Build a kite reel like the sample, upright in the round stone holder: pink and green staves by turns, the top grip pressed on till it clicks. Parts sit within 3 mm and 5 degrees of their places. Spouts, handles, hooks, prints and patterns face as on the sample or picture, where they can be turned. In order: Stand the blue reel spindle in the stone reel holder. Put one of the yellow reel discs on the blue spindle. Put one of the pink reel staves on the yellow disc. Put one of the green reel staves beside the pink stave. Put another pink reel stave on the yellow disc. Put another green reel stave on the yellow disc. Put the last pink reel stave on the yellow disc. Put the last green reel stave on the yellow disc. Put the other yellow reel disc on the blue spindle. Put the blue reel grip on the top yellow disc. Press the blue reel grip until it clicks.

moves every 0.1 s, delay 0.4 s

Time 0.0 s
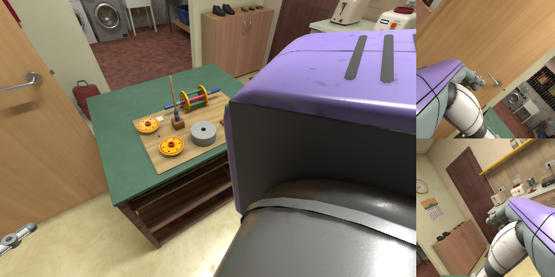C547 R577556353456533583580472553096t515488623i521606624m504606625r487607622e549606262 L414574271514512598599507485096t515512623i521394624m504394625r487393622e465603161 E445547

hold
R500503500e505501494 L500505500e504504503
R499510501499500499500e513504483 L500514500499500499500e510514507
R499519501e517508477 L500523500e513523510
R500524500e515511475 L501525500e514527510
R501525499e512510476 L501524500e512526509
R501522499e511508480 L499519500e509524508
R500519500e512507482 L499515500e507523509
R500513500501500501500e515505485 L500510500501500501500e505524511
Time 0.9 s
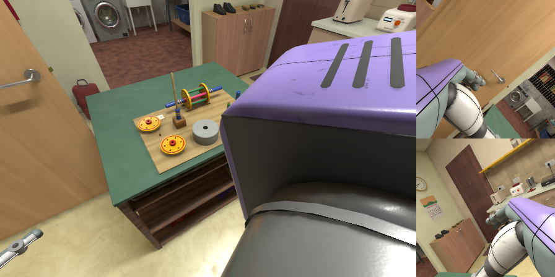C547 R580557351456534583579471554096t515488623i521606624m504606625r487607622e556601253 L417577269514513598599506485096t515512623i521394624m504394625r487393622e472602161 E445547

Re513500489 L500502500e504516510
Le502506506
R500500500
hold
hold
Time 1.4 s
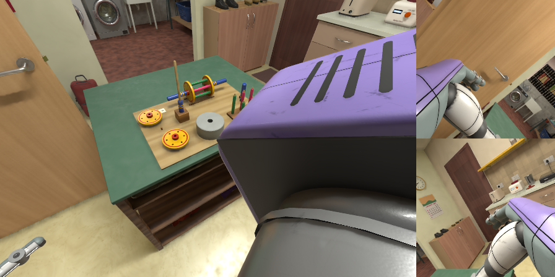C547 R585554348456533583580472553096t515488623i521606624m504606625r487607622e568593239 L422573266514512598599507485096t515512623i521394624m504394625r487393622e482603163 E445547

hold
B500498499
B500495496
B501491494
B501487492
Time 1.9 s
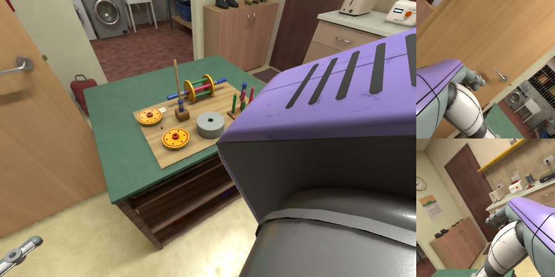C547 R585554348456533583580472553096t515488623i521606624m504606625r487607622e569592238 L422572266514512598599507485096t515512623i521394624m504394625r487393622e482604165 E445547

B501483490
B502480487
B502477485
B502475483
B502472481
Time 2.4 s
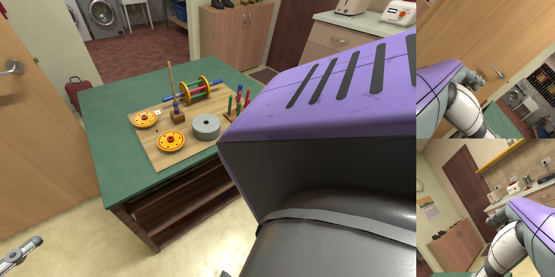C547 R585554348456533583580472553096t515488623i521606624m504606625r487607622e569592237 L422572266514512598599507485096t515512623i521394624m504394625r487393622e482604164 E445547

B502469480
B502467479
B503465477
B503464476
B503464476
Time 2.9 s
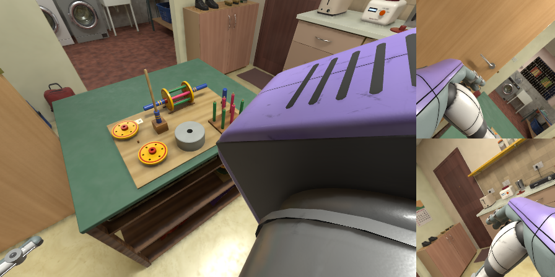C547 R585554348456533583580472553096t515488623i521606624m504606625r487607622e569592237 L422572266514512598599507485096t515512623i521394624m504394625r487393622e482604163 E445547

B502462476
B502462476
B503462475
B503462474
B503462475
